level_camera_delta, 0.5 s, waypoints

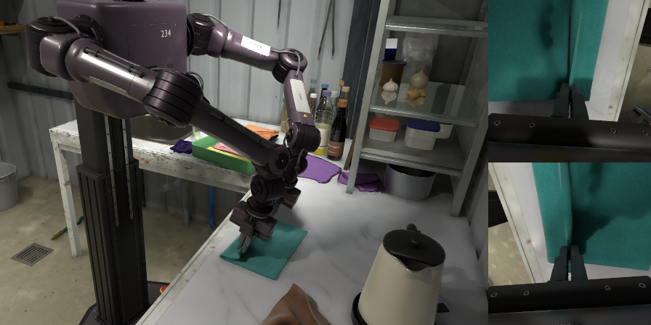R 27 636 836, -24 96 12, 86 27 -43, 4. L 110 636 1000, -25 96 12, -86 -28 43, 3. Camera 676, 2 42 91, 100 -5 0

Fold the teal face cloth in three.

R505514498503500506496 L506514497503500506497
